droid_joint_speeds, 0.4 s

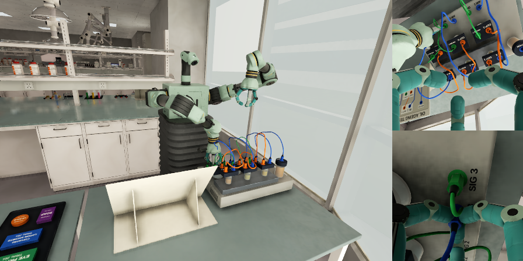R joints 97 -6 -123 112 -123 68 133, 347 73 78, 11 4 -99, -87 50 -7, 8, tips 0 -13 131, 9 5 132, -11 6 132. L joints 124 46 -90 107 -102 126 114, 404 208 451, 0 -9 -100, -4 100 -8, 30, tips 0 23 133, 20 -12 132, -20 -11 132. Torso joints 420. Base. Camera 1238 -442 658, -86 38 -33, 39 92 4

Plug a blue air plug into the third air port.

[0.01, 0.01, 0.01, 0.02, 0.00, 0.01, 0.00, 1.00, 0.000, -0.004, 0.001, 0.005, 0.002, 0.007, -0.005, 0.003, 0.008, 0.00, 0.00, 0.00, 0.01, 0.00, 0.00, 0.01, 0.79, 0.000, 0.000, 0.000, 0.000, 0.000, 0.000, 0.000, 0.000, 0.000, 0.000, 0.000, 0.000, 0.000]
